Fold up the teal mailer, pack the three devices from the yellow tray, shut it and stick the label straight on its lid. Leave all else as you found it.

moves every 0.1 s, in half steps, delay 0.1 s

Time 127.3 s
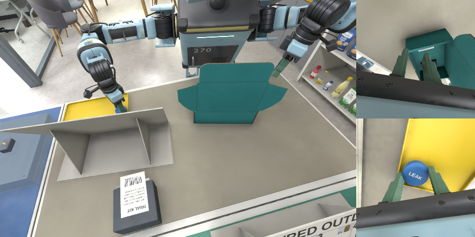C552 R421648375500600499433501574048e392594447 L581607378474597501449487415028e659572417

R499498504
R499488504502500501490
R500462500
R500426500
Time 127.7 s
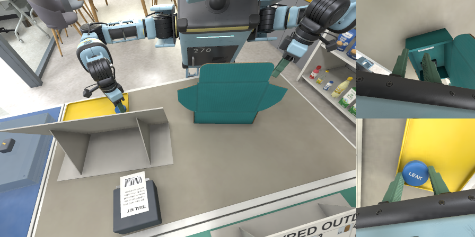C552 R421646376500600500433500574048e392594447 L581607378474597501449487415028e659572417

R500428500
R500464500
hold
hold
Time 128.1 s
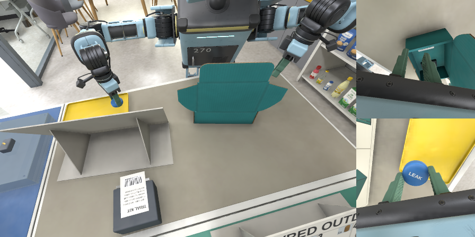C552 R421635376500600500433500574048e392592446 L581607378474597501449487415028e659572417

hold
R542482500500508500500e508482482
R585462500500516500500
R602454500500520500500
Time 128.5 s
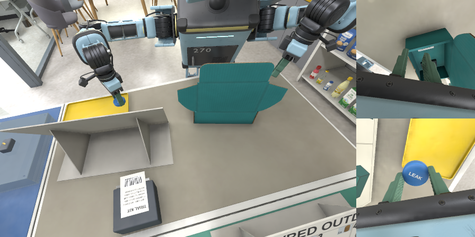C552 R427632376500600500436500577048e393590445 L580607378474597501449487415028e659572417

R602458500501522498500
R602462500501522498500
R604466498500520500500e538464441
R604474498500520500500e541460444
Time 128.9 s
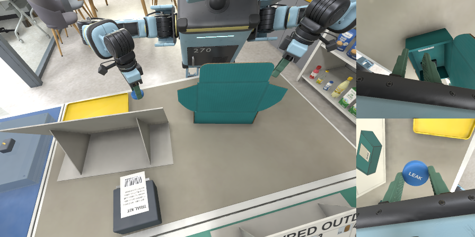C552 R449623376500600500449500586048e398584433 L581607378474597501449487415028e659572417

R606480499501520498500
R608490500501520498500
R608496500500520500500
R608500500500522500500e565470442
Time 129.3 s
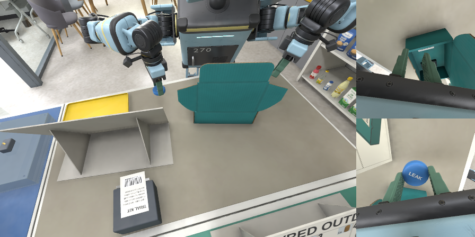C552 R473620375500600500463500593048e409576420 L581607378474597501449487415028e659572417

R609500498501522498500
R611500498499520497500
R608502500498520499500
R608502500500520500500e586480454
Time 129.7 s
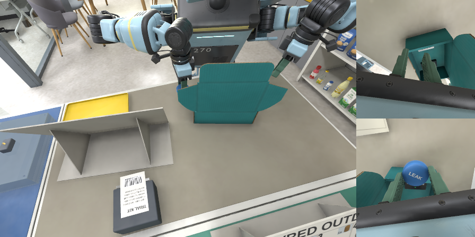C552 R497620375500600500478500598048e425571407 L581607378474597501449487415028e659572417

R611502498501520498500e590480460
R610504500501520498500e593484465
R608506500498520499500e593488471
R608506500498520499500e597490477
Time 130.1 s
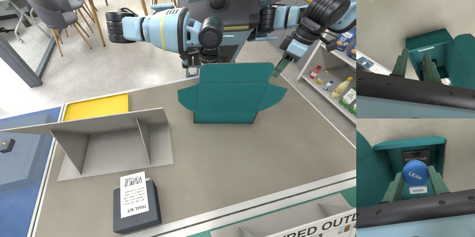C552 R521621375500600501493499600048e445567398 L581607378474597501449487415028e659572417

R600504499500518500500
R561502500500512500500
R521502501
hold
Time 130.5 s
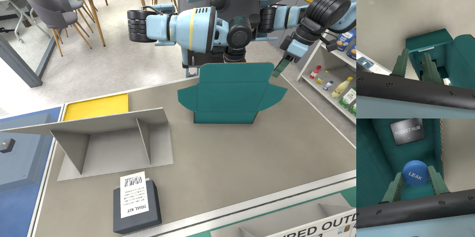C552 R538621375499600500505500600048e464565394 L581607378474597501449487415028e659572417

hold
hold
hold
R497514501
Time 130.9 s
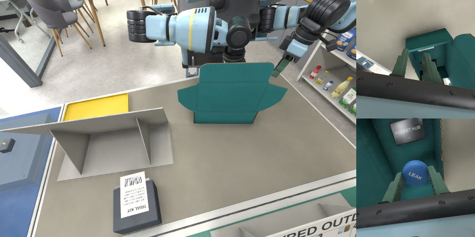C552 R538621375500600500505500600048e464566394 L581607378474597501449487415028e659572417

R497532501
R498560499
R498582499
R500588500
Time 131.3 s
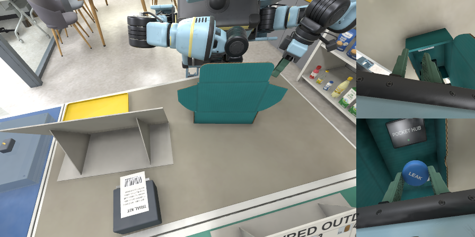C552 R537634375499600500504500600048e463572392 L581607378474597501449487415028e659572417

R500580500e501532490
R500558500
R502536501
R500520500
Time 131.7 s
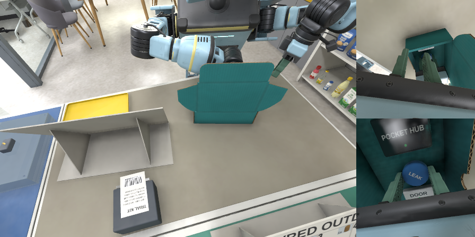C552 R537647375500600500504500600048e464577390 L581607378474597501449487415028e659572417

R500512500500500500514
hold
hold
hold
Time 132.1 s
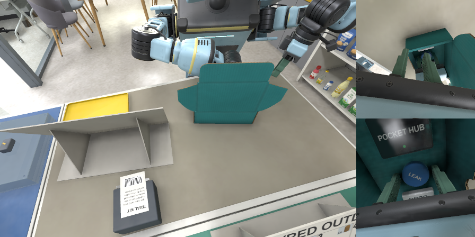C552 R537649375500600500504500600062e464578390 L581607378474597501449487415028e659572417

R500496500
R500480500
R500464500
R500474500
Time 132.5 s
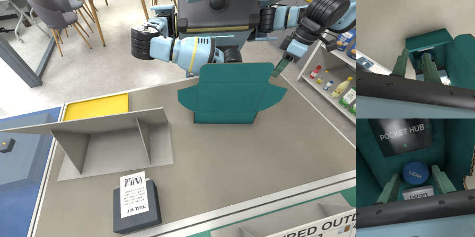C552 R537645375500600500505500600062e464576391 L581607378474597501449487415028e659572417

R500492500
hold
hold
R499460504
R500420506
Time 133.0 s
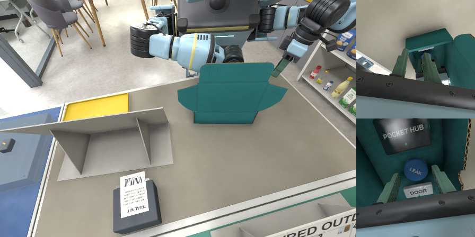C552 R537640375500600500504500600062e463574391 L581607378474597501449487415028e659572417

R500404506
R493412508501498498500
R459436507498488493500e448470520
R423462507497478490484
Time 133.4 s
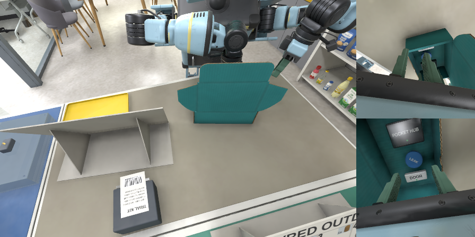C552 R536623377501600500503500600062e462568394 L581607378474597501449487415028e659572417

R404474507496472488500
R403474506496472486500
R404474507496472486500
R406474509498472489500e400520550
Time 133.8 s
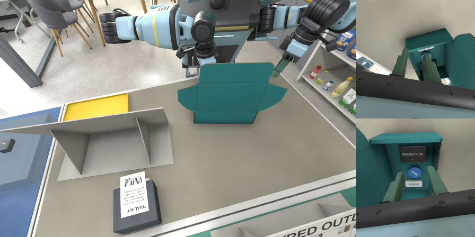C552 R513616379513599497480505598046e433569403 L581607378474597501449487415028e659572417

R406474509498472489500e408518557
R406474508496472488500
R404474507496472488500
R411476507498474489500
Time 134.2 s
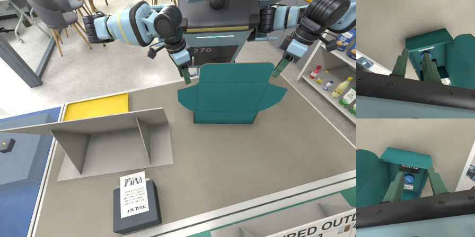C552 R495611380522598498463510592046e418573412 L581607378474597501449487415028e659572417

R446486504498484493500
hold
hold
R503500499
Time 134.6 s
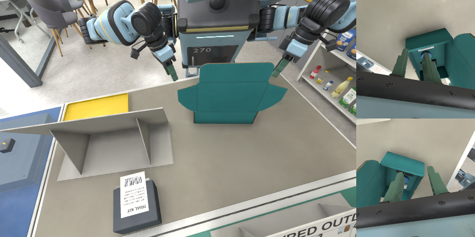C552 R485609381526597499454513588046e408578420 L581607378474597501449487415028e659572417

B499500500
B490500499
B475500498
B461499498
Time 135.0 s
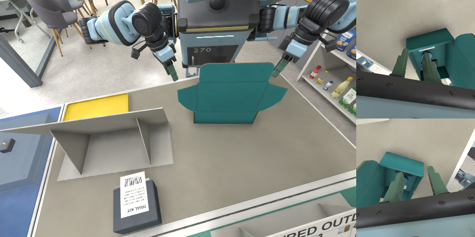C552 R485609384526597500455512588046e409578425 L580607381474597502449488415028e659572421

B451499497
B449499497
B456500497
B469500498
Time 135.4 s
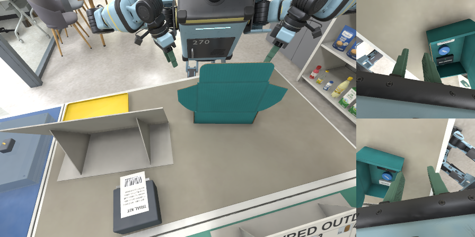C552 R485608408526597498455513588046e408578447 L580606404474597501448487416028e659572441

B485500499
hold
hold
hold
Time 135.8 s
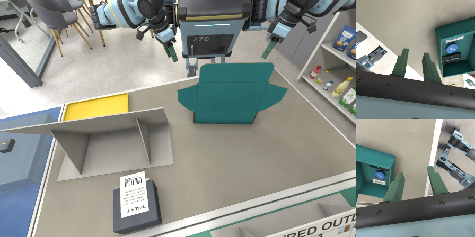C552 R485609411526597499456513589046e408578452 L580607407474597501448487416028e659572445

hold
hold
hold
hold
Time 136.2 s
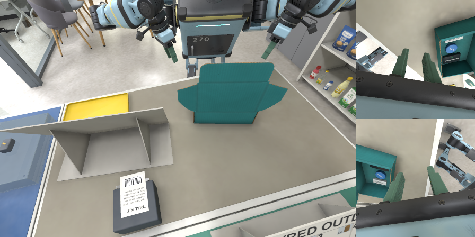C552 R485609411526597499455513589046e408578451 L580607407474597501448487416028e659572444

R496504456504510495500 L506504456505490504500
R493508413509522491500 L513508411509478509517
R492512392513526487500 L517514392513474511500
R491510394511526487500e532506462 L517514392511474510500e469508466
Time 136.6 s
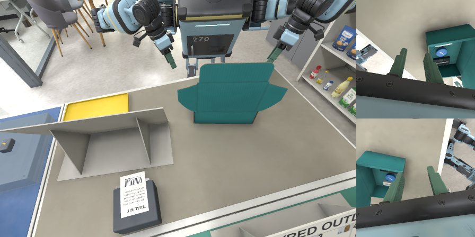C552 R483610396531595501468510594046e412580446 L582608391469595504460490409045e655575439

R490508398510526489500e536504461 L516512396511474510500e463504465
R492508398508526488500e544504456 L516510396509474509500
R493512394510526489500 L517512392509472509500
R493512396510526489500 L517512394511472510500
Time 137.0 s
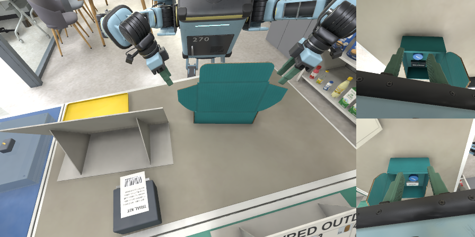C552 R482612376539592502485505599046e419580439 L585610371462592505476495403045e649576433

R492508409508524490500 L513510405509476509500
R493506420505520491500 L510508419508480509500
R495504433505518491500 L510506434504484506500
R498504461 L504504461501490503500
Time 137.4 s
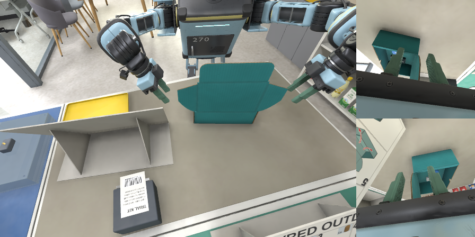C552 R480613355547588501503498600046e435583427 L589612350454589505494503400045e631580421

L500500487
hold
hold
L501500498500500500500
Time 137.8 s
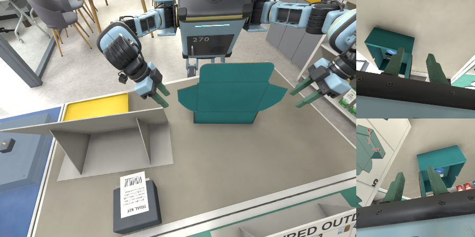C552 R480613354547588500504498600046e437583427 L589612349453588504496502400045e630580420

hold
R515500501502502501500 L485500501
R536500499 L462500506502498501500
R551500498500502500500 L448500506
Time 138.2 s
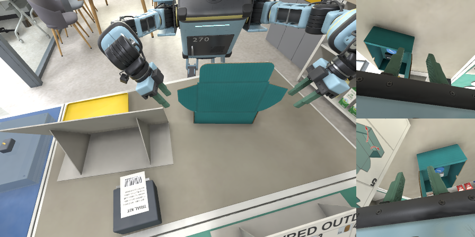C552 R482614354547588500505497600046e437583427 L586612349453588504496503400045e629580420

R554500497500502500460 L444500502500500500460
R542500499500500500460 L453500501500500500460
R528500499500500500460 L472500501500500500460
R513500500500500500468 L487500500
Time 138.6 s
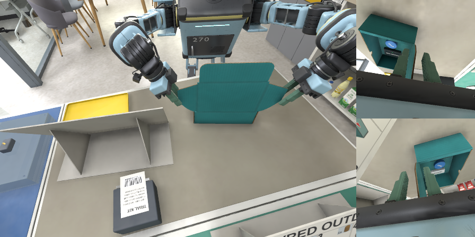C552 R492614354547588500506497600025e442583425 L576612350453588505496503400020e626580419

R504500499 L496500501
hold
hold
R501500504500514500500 L498500506500486500500e522488510
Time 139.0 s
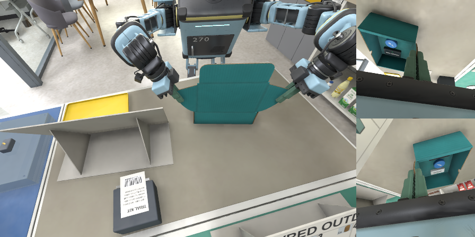C552 R493614354547588500505497600002e443583424 L575612350453588504496503400002e626580419

R503500516499536502500 L497500516501464498500
R505500523499550502500e435484535 L496500524501450498500
R509500524499552502500 L493500527501448498500
R509500522499554502500 L490500524501448498500
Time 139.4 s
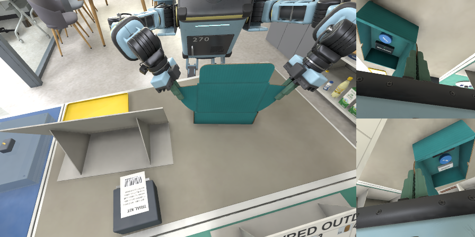C552 R494613357544589487533497595002e434581429 L575612353455589491524502403002e635577424

R512500521500554500500 L488498523501448498500
R515500518500552500500 L487498521501448498500
R516500516501552503500 L483500520501448498500
R518500515501554503500 L482500517503448499500e495460515
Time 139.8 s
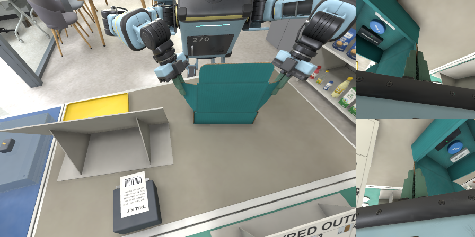C552 R497613362533589469571498571002e427575435 L572612359464589472564502423002e643570431

R521500513501554503500 L482498517501448498500e487462508
R521500511501552503500 L478498514501448496500e482478498
R522500510501552503500 L477498511501448498500e473484491
R523500508501552503500 L478500509501448498500e469490485
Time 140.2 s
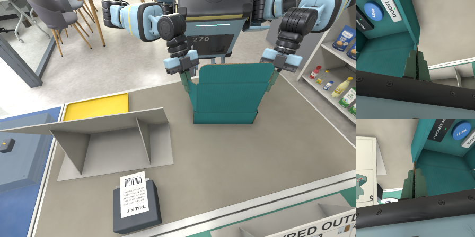C552 R501613365520589460591499542002e429569435 L568612362477589462587501450002e641565432

R523500506501554503500 L477498507501448498500e460488482
R525500502501554503500 L475498504501446498500e452488480
R525502500499552502500 L474498502501446498500e444490477
R516512508483540501500 L483508507484462499500e474496489
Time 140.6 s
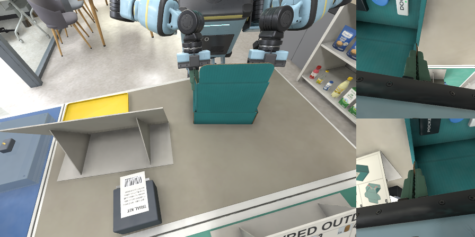C552 R506613366501590456600500503002e440562433 L563612364494590456599500488002e633562429

R508526522457518502500 L495524521460484501500e521518501
R501536530446504503500 L502532532447496501500e539528504
R499534527451500502500e480524496 L501530528453498501500e523520501
R498532518460500501500e491536484 L501528517460500501500e508516496
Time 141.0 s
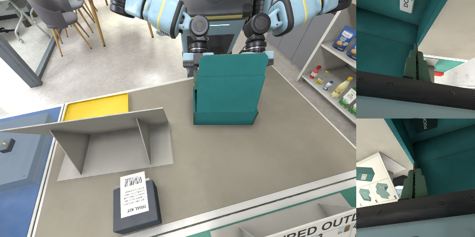C552 R508618371494571430600499491002e442559434 L562617369499571430600501500002e635565428

R498530512463502502500 L500528513464500501500
R501524511470502501500 L500522513472500501524
R500514506485502499500 L499512508487500502500
R499506504
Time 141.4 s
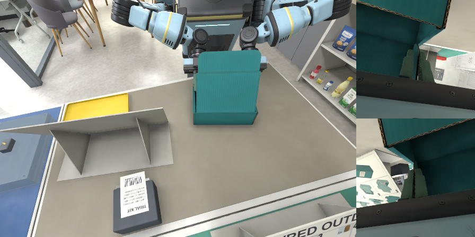C552 R508623374494551414600497491002e441565431 L562622371498552415600503500017e636569427

R499502502502500501500
L502494507501500498500
L503482528
L506470546e508478515
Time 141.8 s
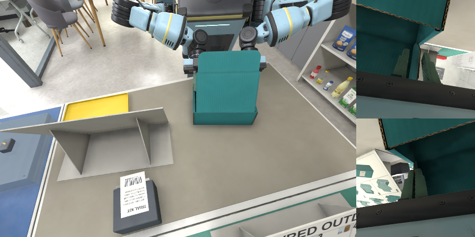C552 R508623374493551414600497491002e442565430 L562621373498552414600503500026e636570427

L506466552e509474518
L516464546504508495536e534496524
L542458531510526484500e586516552
L561450514513542475500
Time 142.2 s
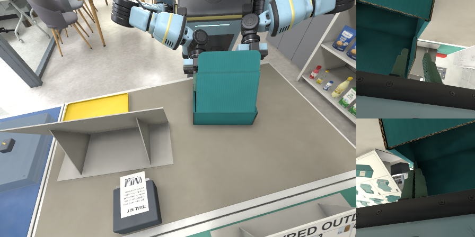C552 R508623374493551414600498491002e442565430 L565614383496553416600499494037e640566431

L549442493514550471500
L528436480516550472500
L512432464515548473500
L501430452513548473500e494492498
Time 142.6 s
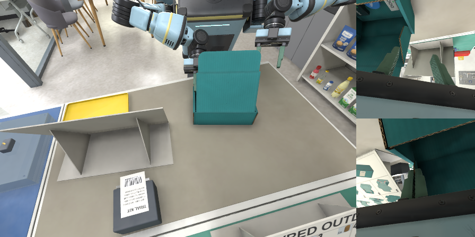C552 R508623374493551414600498491002e442565431 L574600381480565427589482459062e658567446

L492430447514550471500e473502468
L486430447515552469500e455508447
L464444456515556467500e430496437
L437462468516560465500
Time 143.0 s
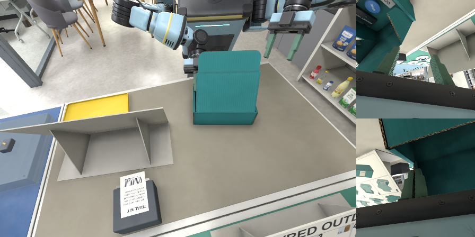C552 R508623374493551414600498491002e442565431 L572585370471578444562471427062e652567441

L413480482515558467500
L406492492515554469500
L405498494515552469500
L407498494514550471500
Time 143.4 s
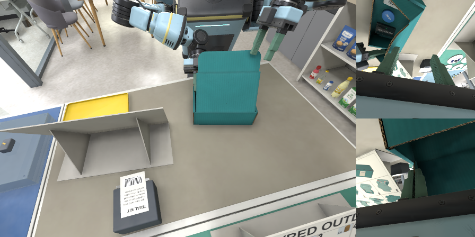C552 R508623374493551414600498491002e442565430 L553581367473591468518472406062e630562427

L436500496509534480500
hold
hold
L504500499
